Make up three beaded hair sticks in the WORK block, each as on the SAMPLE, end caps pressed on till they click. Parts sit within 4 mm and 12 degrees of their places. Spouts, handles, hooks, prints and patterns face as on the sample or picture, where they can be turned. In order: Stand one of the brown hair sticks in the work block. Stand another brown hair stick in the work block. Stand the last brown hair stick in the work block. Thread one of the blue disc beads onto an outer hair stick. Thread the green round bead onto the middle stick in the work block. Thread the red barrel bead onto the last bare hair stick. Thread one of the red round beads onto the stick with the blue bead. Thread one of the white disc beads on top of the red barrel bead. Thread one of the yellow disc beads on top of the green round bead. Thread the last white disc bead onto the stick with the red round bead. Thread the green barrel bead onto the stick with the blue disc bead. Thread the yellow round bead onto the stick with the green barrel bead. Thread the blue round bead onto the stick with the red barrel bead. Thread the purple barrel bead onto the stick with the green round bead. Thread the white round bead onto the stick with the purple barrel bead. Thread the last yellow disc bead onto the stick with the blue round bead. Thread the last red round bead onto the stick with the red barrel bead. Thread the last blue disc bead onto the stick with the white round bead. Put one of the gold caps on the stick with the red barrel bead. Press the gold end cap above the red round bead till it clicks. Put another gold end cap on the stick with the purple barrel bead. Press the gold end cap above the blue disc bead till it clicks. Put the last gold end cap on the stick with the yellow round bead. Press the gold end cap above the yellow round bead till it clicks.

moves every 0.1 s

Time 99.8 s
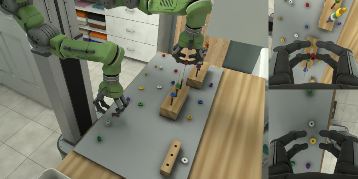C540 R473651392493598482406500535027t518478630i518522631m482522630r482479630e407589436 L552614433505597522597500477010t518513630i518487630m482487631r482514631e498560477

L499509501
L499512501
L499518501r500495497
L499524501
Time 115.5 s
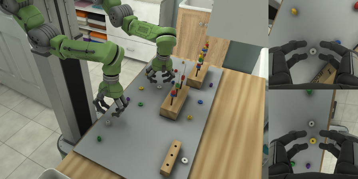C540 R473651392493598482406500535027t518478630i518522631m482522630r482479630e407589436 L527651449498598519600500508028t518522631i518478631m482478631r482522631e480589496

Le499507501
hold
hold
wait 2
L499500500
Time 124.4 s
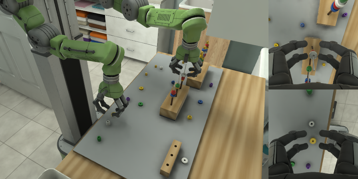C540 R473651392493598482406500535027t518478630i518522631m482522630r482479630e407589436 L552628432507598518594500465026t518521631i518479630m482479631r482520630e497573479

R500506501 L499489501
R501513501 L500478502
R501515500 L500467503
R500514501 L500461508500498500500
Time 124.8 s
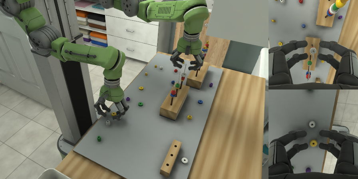C540 R473656392493598482406500535027t518478630i518522631m482522630r482479630e407591436 L552618433507598518594499465026t518521631i518479630m482479631r482520630e497569479

R500512501 L501469522501492500500
R500510501t500503500i500497500m500498500r500502500 L502484536502486500500
R499506502t500505500i500495500m500495500r500504500 L503495544503483500500
Rt500505500i500495500m500496501r500504501 L503501545503482500500
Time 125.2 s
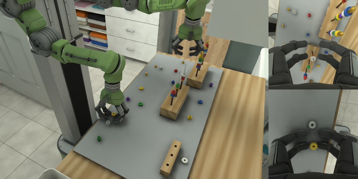C540 R473660392494598483406500535020t518482630i518518631m482519629r482481629e408593436 L553611448504598521599499485026t518521631i518479630m482479631r482520630e496565486

Ri500496500m500496501r500504501 L503508543503482501500
Rt500501499i500496498m500497499r500503499 L503514541503483501500
Rt500506496i500487493m500488494r500512494 L502520537503483500500e497510517
Rt500512492i500480487m500480488r500520488 L501525534503483500500e497509515
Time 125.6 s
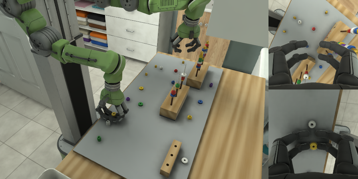C540 R473660392494598483406500535005t518487628i518509626m482516629r482484629e408593436 L554618465497597524599500511026t518521631i518479630m482479631r482520630e495568494

R499500500499499500500 L501529530503483500500e499511513
R499500500t500494504i500511506m500500502r500500502e499500500 L500532527502483501500e501518510
Ri500512507 L499535521502483501500
Rm500500503r500499503 L499535515502484500500
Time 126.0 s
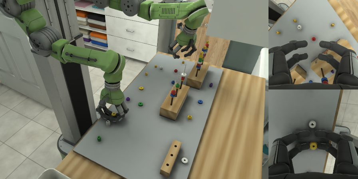C540 R474660392494598482406501534012t518485630i518513629m482517630r482484630e408592436 L554633476489596526593501536026t518521631i518479630m482479631r482520630e495575499

Rr500500502 L499529509502488500500
Rm500499502 L499520503501492500500
L499510500500496500500
hold
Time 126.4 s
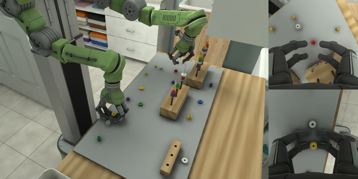C540 R474659392494598482406500534016t518484630i518516630m482517631r482484631e408592436 L554641477486596526589501546026t518521631i518479630m482479631r482520630e496581499

hold
hold
Rr500501501
Rm500498501
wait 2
L500499499
hold
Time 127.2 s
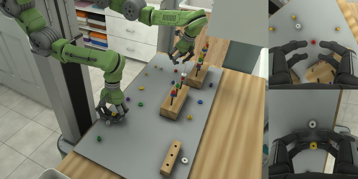C540 R474659392494598482406501534016t518484630i518516630m482516631r482484631e408592436 L554640477486596525589501546026t518521631i518479630m482479631r482520630e496581499

hold
hold
R499495500
R499485500r500502500
R500473500
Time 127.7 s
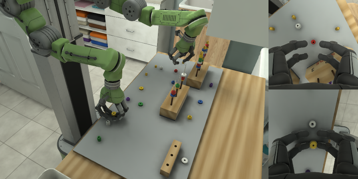C540 R474657392494598482406500534016t518484630i518516630m482516632r482483632e407591436 L554641477486596525589501546026t518521631i518479630m482479631r482520630e496581499

R501466502m500497499
R508459504m500497498
R518455506r500503498
R529458509m500497498 L499500501
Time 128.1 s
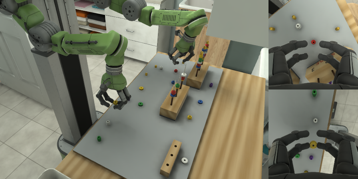C540 R478640394494598482406501534016t518484630i518516630m482516632r482483632e410586434 L554640477486596525589500546026t518521631i518479630m482479631r482520630e496581499

R537464512
R541471513m500497497r500503498
R545475514
R546477515r500504498
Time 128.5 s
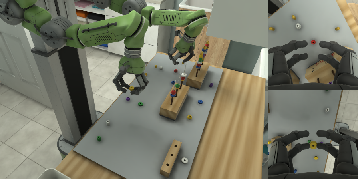C540 R496626399493598482406500535016t518484630i518516630m482516630r482483631e426580430 L554641477486596526589500546026t518521631i518479630m482479631r482520630e496581499

R545477516
R545477516
R546478515m500497499
R546478514
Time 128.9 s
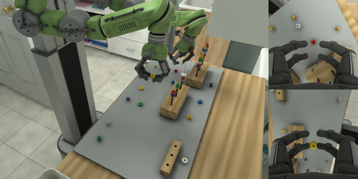C540 R516617406493598482406499535016t518484630i518516630m482516630r482484631e446572428 L554641477486596525589500546026t518521631i518479630m482479631r482520630e496581500

R546479514
R546481515r500504498
R544485514
R534494510
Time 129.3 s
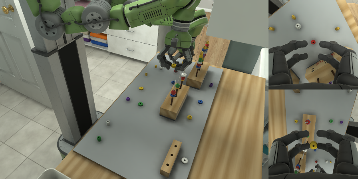C540 R536609412492598482406499535016t518484630i518516630m482516630r482484631e466564429 L554641477486596525589500546026t518521631i518479630m482479631r482520630e496581500

R521502507r500504498
R509504503m500496499
hold
Rr500505498
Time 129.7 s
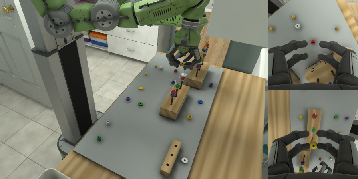C540 R543609414493598482406500534016t518484630i518516630m482516631r482484630e471563430 L554641477486596525589501546026t518521631i518479630m482479631r482520630e496581500

R498500499
hold
hold
hold
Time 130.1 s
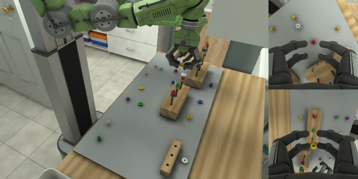C540 R543610414494598482406500534016t518484630i518516630m482517631r482484630e471563430 L554641477486596525589501546026t518521631i518479630m482479631r482520630e496581500

Rm500495498
hold
R497502496
R495505491r500504499
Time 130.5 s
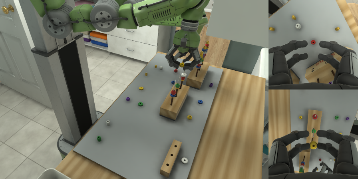C540 R542610413493598482406500534016t518484630i518516630m482516631r482484630e471564429 L554641477486596525589501546026t518521631i518479630m482479631r482520630e496581500

R495506489
R496506490
R496507494m500495497
R497506498
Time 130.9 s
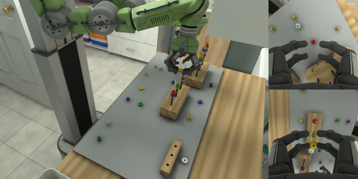C540 R541614409493598482406500534016t518484630i518516630m482516631r482484631e469566428 L554641477486596525589501546026t518521631i518479630m482479631r482520630e496581500

R499505500
R499505500r500505498
R499510500
R498516500r500505497
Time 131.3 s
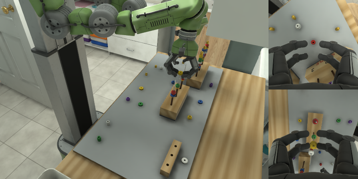C540 R541618410493598482406500534016t518484630i518516630m482516630r482484631e469568428 L554641477486596525589501546026t518521631i518479630m482479631r482520630e496581500

R498521500
R498525501
R499523501m500495498
R499518500t500498500i500503500m500498498r500502497
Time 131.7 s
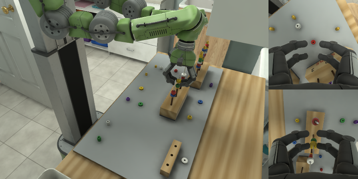C540 R541628410493598482406500534016t518484630i518516630m482516630r482484631e469574428 L554641477486596525589501546026t518521631i518479630m482479631r482520630e496581500

R499510500t500495501i500505501m500502499r500499498
R498504500i500505500m500503499r500498498
Rt500497500i500503500r500498499
Rm500503500r500497500
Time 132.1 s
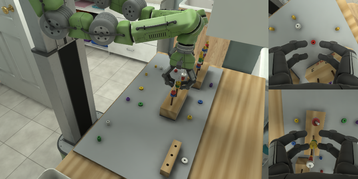C540 R541630410493598482406500534026t518479631i518521631m482519629r482482629e468576428 L554641477486596525589501546026t518521631i518479630m482479631r482520630e496581500

Rm500502501r500497502
Rm500502501
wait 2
R499489500
R499477500t500499500i500501500m500501500r500499500
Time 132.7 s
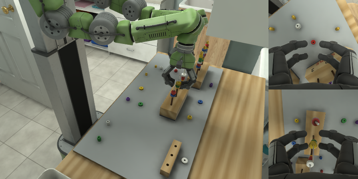C540 R541628410494598482406500535026t518479630i518521631m482521630r482479630e468575428 L554641477486596525589501546026t518521631i518479630m482479631r482520630e496581500

R499464500
R498456498500498500500
R499458492500492501500
R500468484499486501500
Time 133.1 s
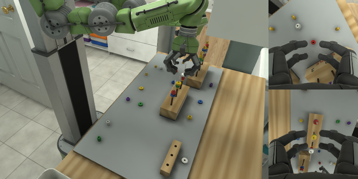C540 R541611408495598481404500529028t518478630i518522631m482522630r482478631e469566427 L554641477486596525589501546026t518521631i518479630m482479631r482520630e496581500

R500486473499483501500
R500502465499482500500
R500512461499482500500
R500516462499482500500
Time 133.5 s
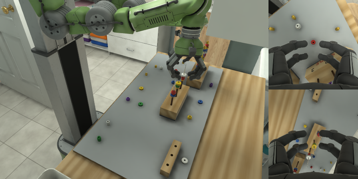C540 R542610394499598479400500503028t518478630i518522631m482522630r482478631e468565422 L554641477486596525589501546026t518521631i518479630m482479631r482520630e496581500

R500518464499483500500
R500518465499483499500
R500517465499482499500
R500518466499482499500
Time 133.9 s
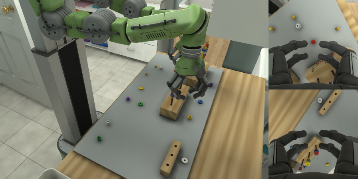C540 R543618378504598479403499477028t518478630i518522631m482522630r482478631e467569415 L554641477486596525589501546026t518521631i518479630m482479631r482520630e496581500

R500518466499483499500
R499518466499483499500
R500518465498482499500
R500518466498482499500
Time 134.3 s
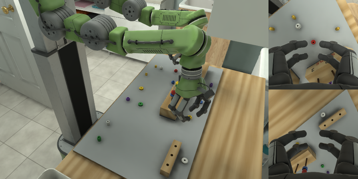C540 R544627363510597480412499452028t518478630i518522631m482522630r482478631e467571408 L554641477486596525589501546026t518521631i518479630m482479631r482520630e496581500

R499518467499482498500
R499520468499482498500
R500522470499483499500
R500525472499483499500
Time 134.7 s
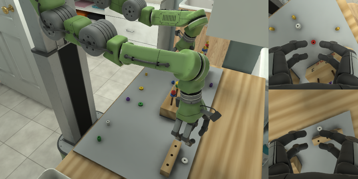C540 R544636349516597483428500430028t518478630i518522631m482522630r482478631e468572400 L554641477486596525589500546026t518521631i518479630m482479631r482520630e496581500

R499528477499482499500
R499530482499483498500
R500525490499487498500
R499519497500491499500
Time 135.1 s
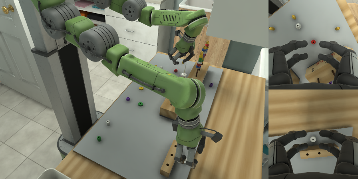C540 R545648340522597486447500415028t518478630i518522631m482522630r482478631e469572393 L554641477486596525589500546026t518521631i518479630m482479631r482520630e496581500

R499509501
R499502501
hold
hold
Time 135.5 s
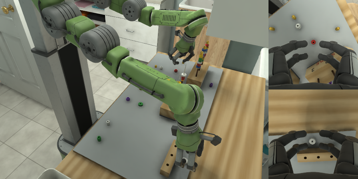C540 R545651340522597487450500413028t518478630i518522631m482522630r482478631e470573392 L554641477486596525589501546026t518521631i518479630m482479631r482520630e496581500

hold
hold
R499498502
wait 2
R498499502500499500500
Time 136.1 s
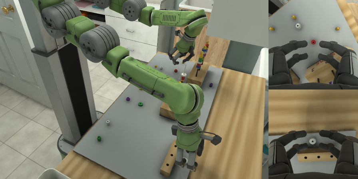C540 R545651340522597487450500413028t518478630i518522631m482522630r482478631e469573393 L554641477486596525589501546026t518521631i518479630m482479631r482520630e496581500

hold
hold
R500506501
R500512502
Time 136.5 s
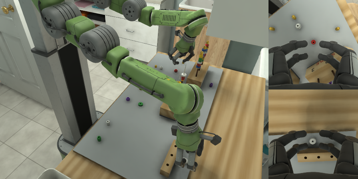C540 R545652340522597488451500413028t518478630i518522631m482522630r482478631e470573393 L554641477486596525589500546026t518521631i518479630m482479631r482520630e496581500

R500513502
R500513502
R499512502
R498510502
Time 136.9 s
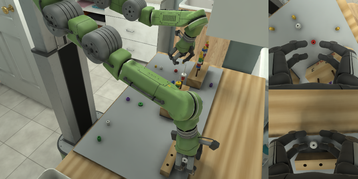C540 R546658341522597488451500413028t518478630i518522631m482522630r482478631e471573392 L554641477486596525589501546026t518521631i518479630m482479631r482520630e496581500

hold
R498501501m500501501
hold
Rt500504500i500497500m500498501r500502501
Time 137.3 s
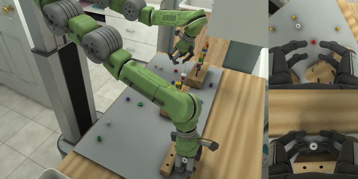C540 R546659341523597488451500413028t518478630i518522631m482521630r482479630e472573391 L554641477486596525589500546026t518521631i518479630m482479631r482520630e496581500

Rt500505500i500495500m500496501r500504501
Rt500505500i500495500
Rt500503500i500496500m500496500r500504500
Rt500504498i500492496m500492497r500508497
